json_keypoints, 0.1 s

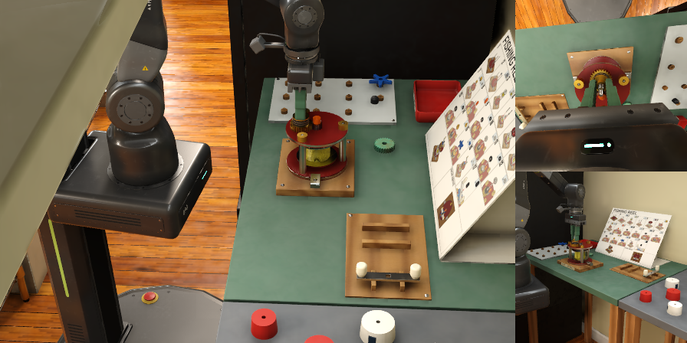R 392 66 140, -2 -1 -100, -17 99 0, 17. Base. Camera 729 -1367 1041, -24 78 -58, 96 26 -4
{"arm": {"points": [394.6, 66.6, 260.1, 395.1, 47.8, 140.1, 389.0, 84.0, 140.1]}, "base": [0.0, 0.0, 0.000]}

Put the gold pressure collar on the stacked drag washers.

{"arm": {"points": [394.5, 66.5, 260.2, 396.3, 40.3, 140.3, 387.6, 91.3, 140.2]}, "base": [0.1, 0.1, 0.000]}
